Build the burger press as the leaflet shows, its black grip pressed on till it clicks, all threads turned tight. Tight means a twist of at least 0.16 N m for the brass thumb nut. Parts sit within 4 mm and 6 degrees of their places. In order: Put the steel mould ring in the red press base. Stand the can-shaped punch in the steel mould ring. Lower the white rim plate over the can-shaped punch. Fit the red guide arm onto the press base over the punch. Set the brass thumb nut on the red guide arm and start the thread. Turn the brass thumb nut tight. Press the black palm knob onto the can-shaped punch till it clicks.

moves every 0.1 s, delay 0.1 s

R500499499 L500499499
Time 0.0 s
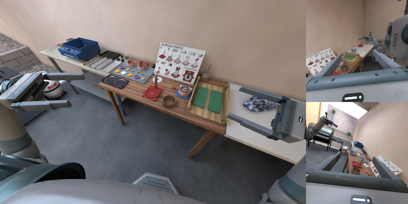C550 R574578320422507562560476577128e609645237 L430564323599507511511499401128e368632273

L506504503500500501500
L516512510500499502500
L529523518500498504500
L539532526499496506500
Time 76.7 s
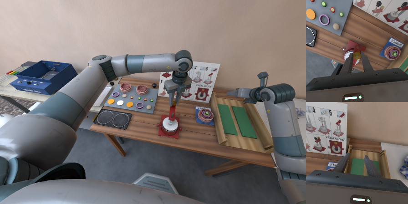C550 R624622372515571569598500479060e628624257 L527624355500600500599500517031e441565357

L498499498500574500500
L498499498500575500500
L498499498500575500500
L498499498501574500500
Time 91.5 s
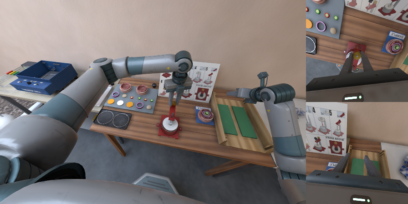C550 R624622372515571569598500479060e628624257 L527625355500600500600500509030e442568356

L498499498500572500500
L498499498500572500500
L498499498500572500500
L498499498500573500500
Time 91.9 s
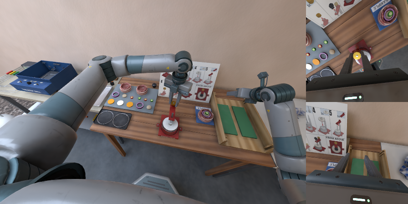C550 R624622372515571569598500479060e628624257 L527625355501600500569500428030e441565357

L498499498500573500500
L498499498501573500500
L498499498501572500500
L498499498501572500500
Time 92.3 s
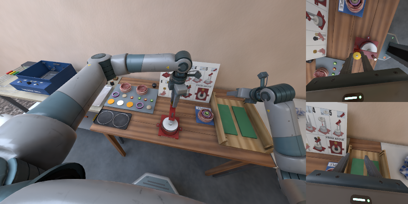C550 R624622372515571569598500479060e628624257 L527625355501600500496500400030e441563357

L498499498501573500500
L498499498500573500500
L498499498500573500500
L498499498500572500500
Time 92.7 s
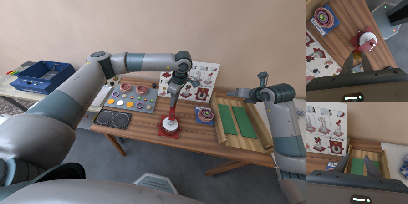C550 R624622372515571569598500479060e628624257 L527625355501600500425501434030e441562357

L498499498501572500500
L498499498501573500500
L498499498501573500500
L498499498500561500500
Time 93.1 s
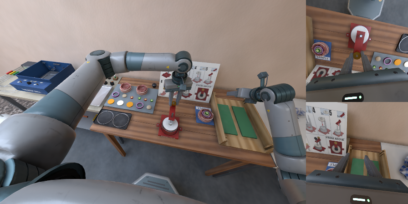C550 R624622372515571569598500479060e628624257 L527625355501600500400501497030e441561357

L498499498500539501500
L499499499500493500495
hold
hold
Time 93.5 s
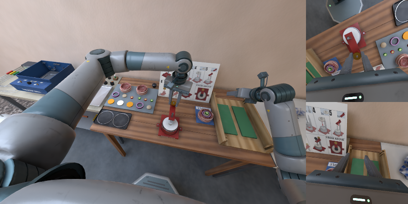C550 R624622372515571569598500479060e628624258 L526625354500600500408500539032e441560357

hold
L499499499500498499505
L499499499500502499490
L499499499500517499500
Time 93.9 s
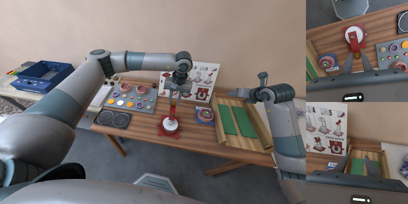C550 R624622372515571569598500479060e628624257 L527625354500600500404500529031e441560357

L499499499500533500500
L499499499500533500500
hold
hold
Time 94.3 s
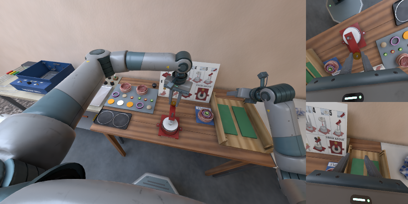C550 R625622372515571569598500479060e628624257 L527625355500600500416500554031e441560357

L499499499
hold
L499499499500501499500
hold
hold
